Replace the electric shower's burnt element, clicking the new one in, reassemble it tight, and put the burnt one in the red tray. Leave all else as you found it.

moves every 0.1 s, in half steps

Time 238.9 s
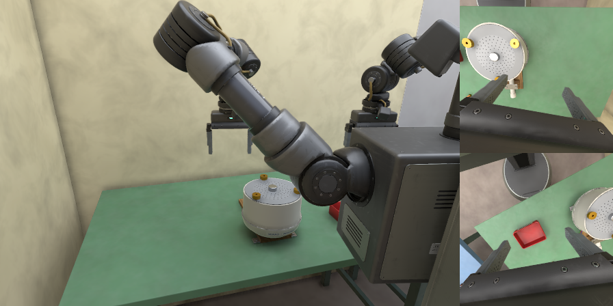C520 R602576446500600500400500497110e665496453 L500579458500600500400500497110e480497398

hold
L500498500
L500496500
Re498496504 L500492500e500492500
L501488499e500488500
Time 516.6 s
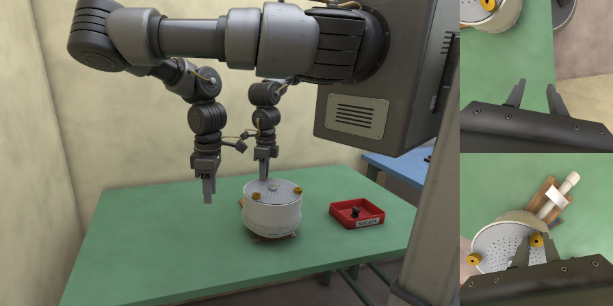C520 R530610477500600500548500588025e569516516 L487596418500600500487500401042e445497386

R500500500500622500500e499498499
R500500500500622500500e499500499
R500500500500622500500e500504500
R500500500500622500500e500502500
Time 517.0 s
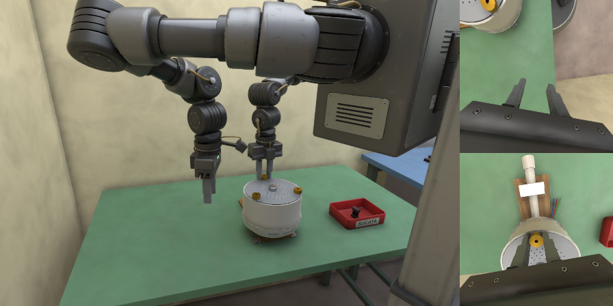C520 R530610477500600500597500524025e569516516 L487596418500600500487500401042e445497386

R500500500500622500500e499502499
R500500500500622500500e497498497
R500500500500624500500e499500499
R500500500500624500500e497496497
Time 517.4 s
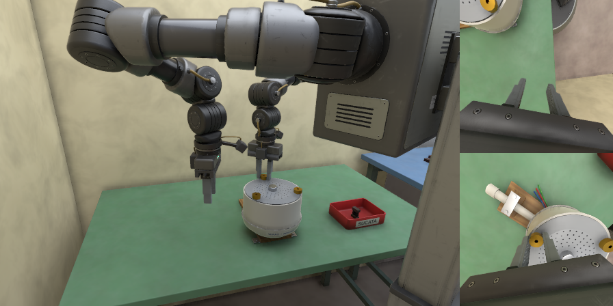C520 R530610477500600500583500444025e569516516 L487596418500600500487500401042e445497386

R500500500500624500500
R500500500500622500500e499500499
R500500500500622500500e499504499
R500500500500622500500
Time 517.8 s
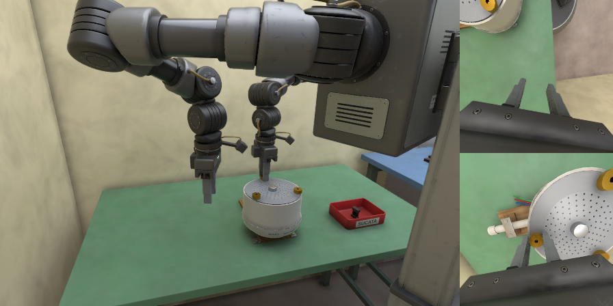C520 R530610477500600500514500401025e569516516 L487596418500600500487500401042e445497386

R500500500500614500500e504516501
R500500500500576500500
hold
hold
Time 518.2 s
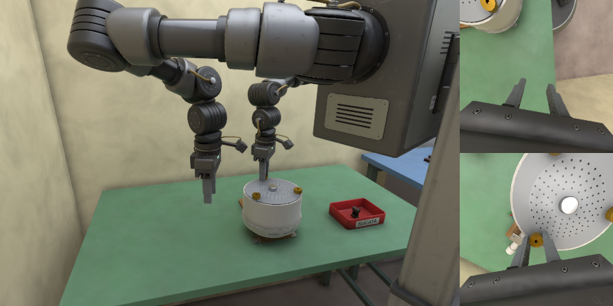C520 R530610477500600500461500408025e570518516 L487596418500600500487500401042e445497386

hold
R501500499500454500510e494484497
R501500499500408500507
R501500499500382500500
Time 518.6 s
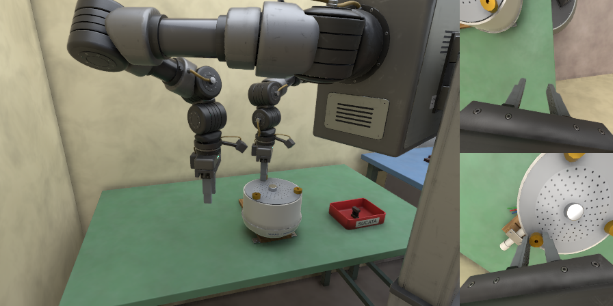C520 R530610477500600500488500401031e569516516 L487596418500600500487500401042e445496386

R500500500500378500500e487466493
R500500500500378500500
R501498501500376500500
R501498501500376500500e486466489
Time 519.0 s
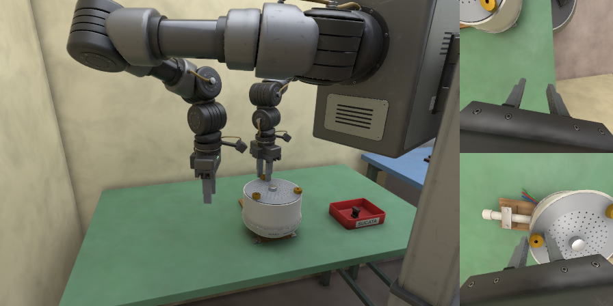C520 R530610477500600500566500425032e567510515 L487596418500600500487500401042e445497386

R500498500500378500500
R500500500500378500500e489480489
R500498500500378500500e494490494
R500500500500378500500e497500497
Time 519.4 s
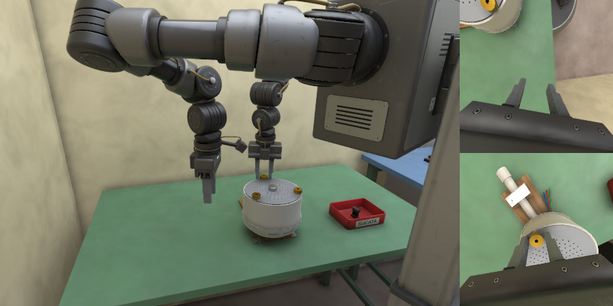C520 R530610477500600500600500498032e565505513 L487596418500600500487500401042e445497386

R501500501500378500500
R500500500500378500500e500498500 Le499500499
R500500500500376500500e499502499
R500500500500378500500e503508503
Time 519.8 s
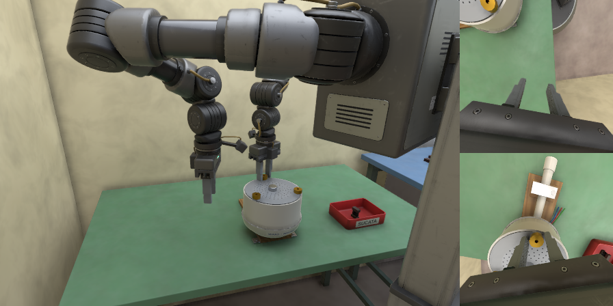C520 R530610477500600500568500573032e565505512 L487596418500600500487500401042e445497386

R500500500500378500500
R501500501500378500500e501502501
R500498500500378500500e501502501
R500500500499378501500e501506504
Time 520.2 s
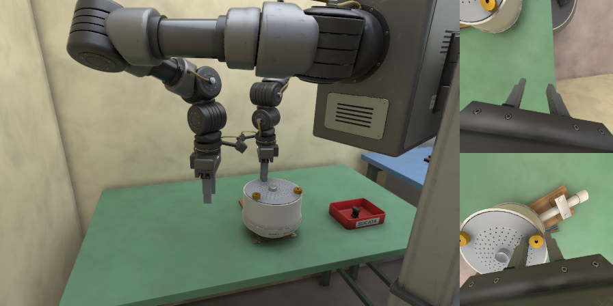C520 R530610477500600500492500600032e565505512 L487596418500600500487500401042e445497386

R500500500500376500500e500496500 Le500504500
R501500501500376500500e501500501
R501498499500378500500
R501500499500378500500e500500500
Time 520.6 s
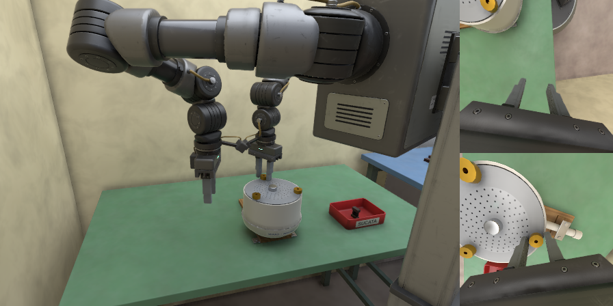C520 R530610477500600500421500561032e565504512 L487596418500600500487500401042e445497386

R500500500500378500500e503504503
R501500501499378499500e503504503
R500498500500394500467
R500498500500468500500
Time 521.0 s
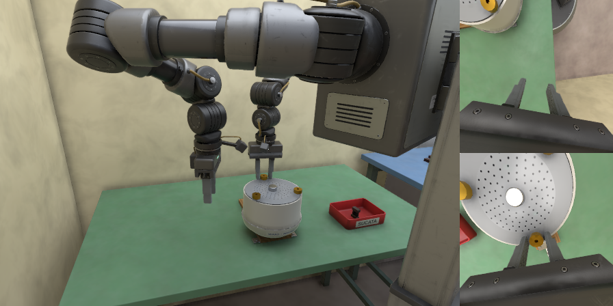C520 R530610477500600500401500485032e565504512 L487596418500600500487500401042e445497386

R501502499500552500500
R500500500500604500500
R500500500500618500500
R500500500500618500500
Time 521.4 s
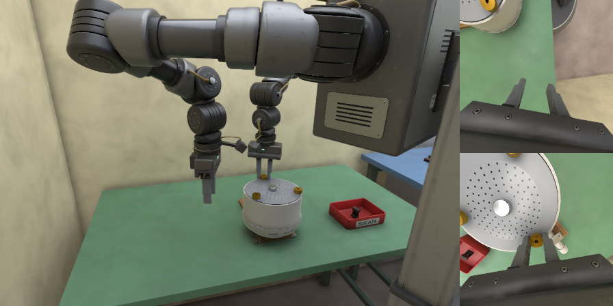C520 R530610477500600500407500536024e566508514 L487596418500600500487500401042e445497386

R500500500500616500500
R500500500500618500500
R500500500500618500500
R500500500500618500500e507524504
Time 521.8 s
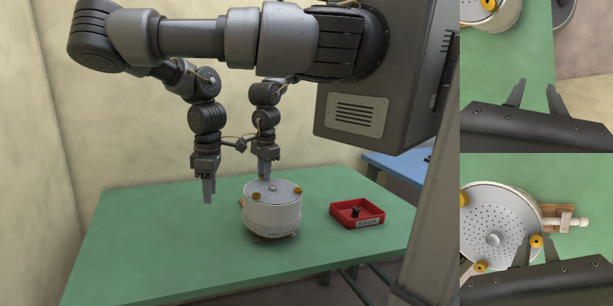C520 R530610477500600500461500592024e569515515 L487596418500600500487500401042e445497386

R500500500500618500500e501506501
R500500500500616500500
R501500499500618500500e500500500
R501500499500620500500e500500500
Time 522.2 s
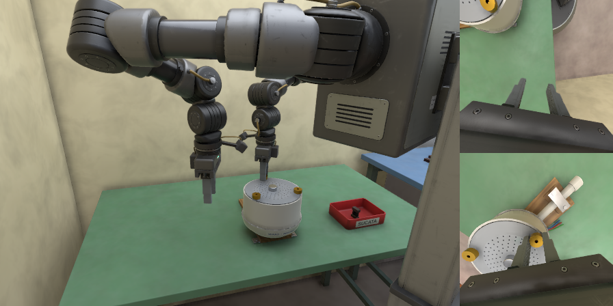C520 R530610477500600500539500592024e569516516 L487596418500600500487500401042e445497386

R501502499500618500500e496488499
R501502499500618500500
R501502499500618500500e500502500
R501502499500616500500e500500500
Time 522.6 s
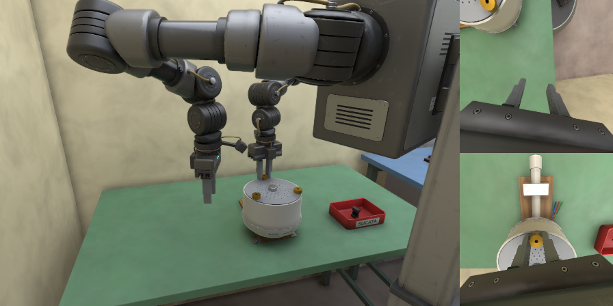C520 R530610477500600500593500536024e569516516 L487596418500600500487500401042e445497386

R501502499500618500500e497496497
R501502499500618500500e499500499
R501502499500618500500
R500502500500618500500e500502500
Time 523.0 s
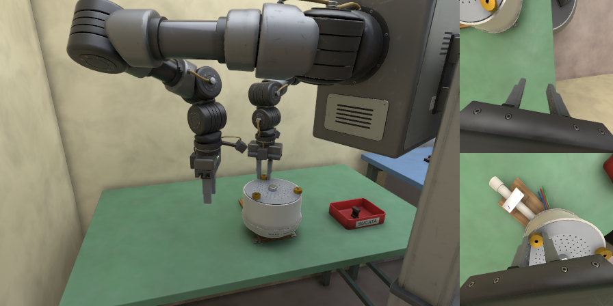C520 R530610477500600500591500458024e569516516 L487596418500600500487500401042e445497386

R500502500500618500500
R500502500500618500500e497496497
R500502500500618500500
R500502500500618500500e497496497
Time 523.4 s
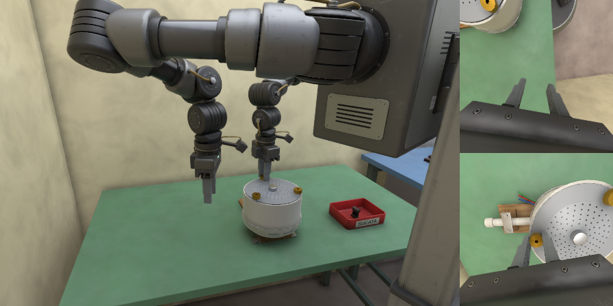C520 R530610477500600500533500406024e569516516 L487596418500600500487500401042e445497386

R500502500500612500500e499500499
R500502500500576500500
hold
hold
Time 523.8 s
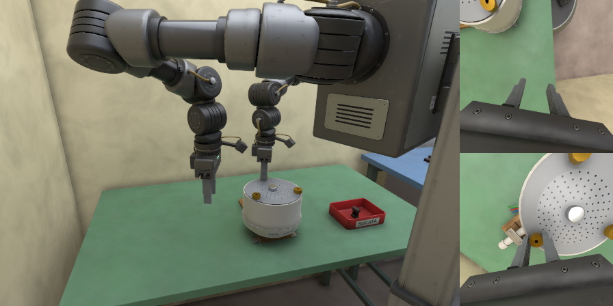C520 R530610477500600500482500402024e569516516 L487596418500600500487500401042e445497386

hold
R500500500500504500517
hold
hold
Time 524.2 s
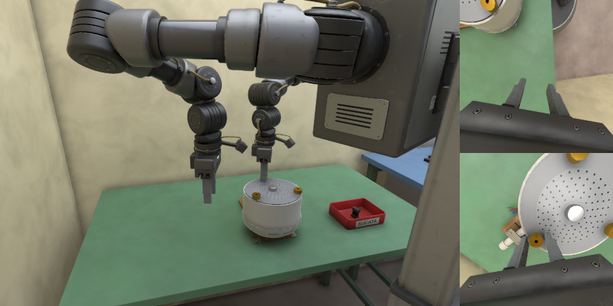C520 R530610477500600500481500402040e569516516 L487596418500600500487500401042e445497386

R500496500
R500476500
R506456503500498500500
R527448510500494500500e510438521
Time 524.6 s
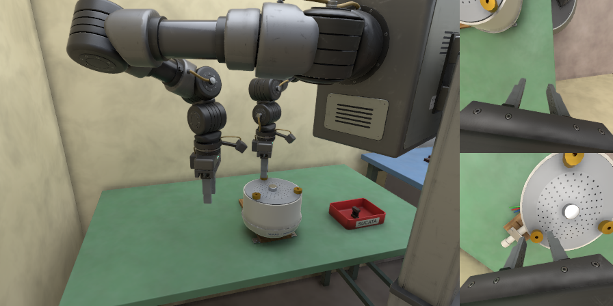C520 R531605477500600500481500402041e570514517 L487596418500600500487500401042e445497386

R555454521500488500500e524436535
R587466532500484500500e549450553
R605478538499484499500
R614484541499484499500
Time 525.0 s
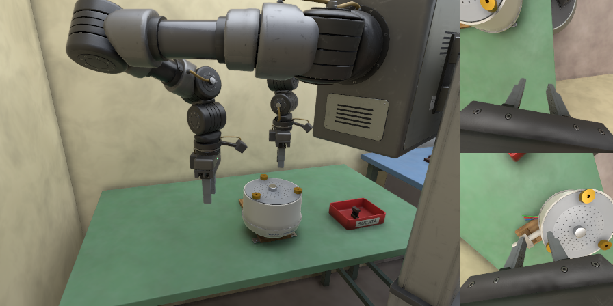C520 R548598483500600500491500400041e578504526 L487596418500600500487500401042e445497386

R614486541499484499500
R597488536500484500500
R574490527500484500500
R547494515501484499500
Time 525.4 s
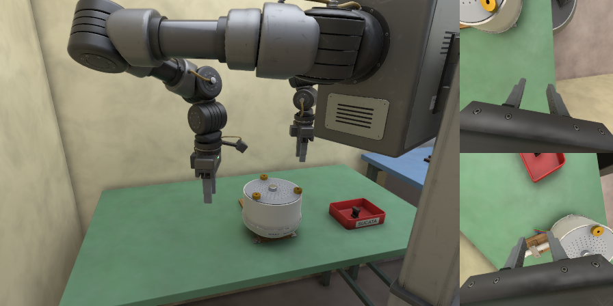C520 R566596490499600500503500400041e593502537 L487596418500600500487500401042e445497386

R526496508501486499500
R509500503499490499500
hold
hold
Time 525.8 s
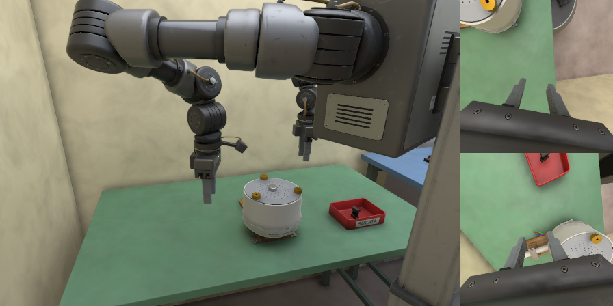C520 R568596491500600499509499400041e596502538 L487596418500600500487500401042e445497386

hold
hold
hold
hold
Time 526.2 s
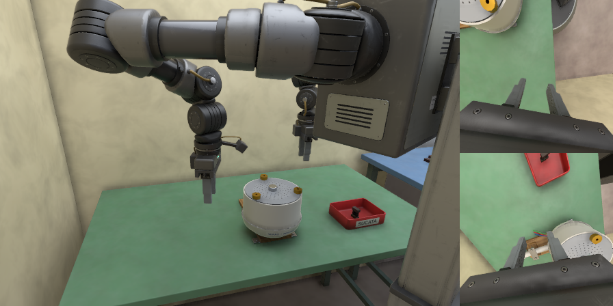C520 R568596491500600499508499400041e596502538 L487596418500600500487500401042e445497386

hold
hold
hold
hold
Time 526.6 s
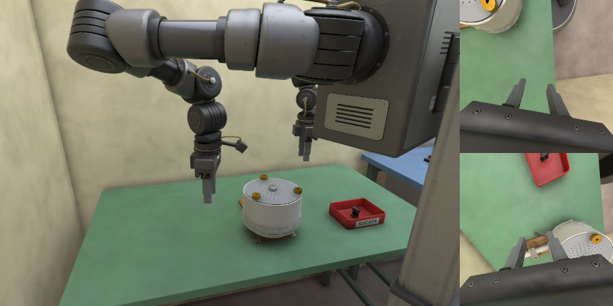C520 R568596491500600499508499400041e596502538 L487596418500600500487500401042e445497386

done
